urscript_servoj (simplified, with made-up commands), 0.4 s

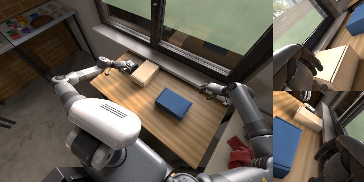R joints 69 58 -70 81 121 -51 -52, 649 -144 924, 3 12 -99, 28 95 12, 40, tips 17 19 123, 26 75 124, 6 75 125, -15 75 121. L joints -2 81 -28 79 -17 40 73, 528 457 862, 32 -18 -93, -68 64 -36, 29, tips 17 -24 123, 26 -70 125, 6 -70 125, -15 -71 121. Torso joints 651. Base. Camera 86 -89 1672, 36 38 -85, 63 -77 -7
right: servoj([1.2021, 1.0131, -1.2236, 1.4105, 2.1074, -0.8854, -0.9007])
right: rq_move(149)
right: set_thumb([0.017, 0.019, 0.123])
right: set_index([0.026, 0.075, 0.124])
right: set_middle([0.006, 0.075, 0.125])
right: set_ring([-0.015, 0.075, 0.121])
left: servoj([-0.0337, 1.4155, -0.4965, 1.3726, -0.2977, 0.6980, 1.2660])
left: rq_move(177)
left: set_thumb([0.017, -0.024, 0.123])
left: set_index([0.026, -0.070, 0.125])
left: set_middle([0.006, -0.070, 0.125])
left: set_ring([-0.015, -0.071, 0.121])
set_torso([0.651])
set_base([0.000, 0.000, 0.0000])

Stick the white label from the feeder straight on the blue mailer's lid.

right: set_thumb([0.017, 0.018, 0.123])
right: set_index([0.026, 0.075, 0.125])
right: set_middle([0.006, 0.075, 0.124])
left: servoj([-0.0974, 1.2780, -0.3562, 1.1652, -0.1138, 0.6492, 1.2055])
left: rq_move(175)
left: set_thumb([0.017, -0.023, 0.123])
left: set_ring([-0.014, -0.070, 0.121])
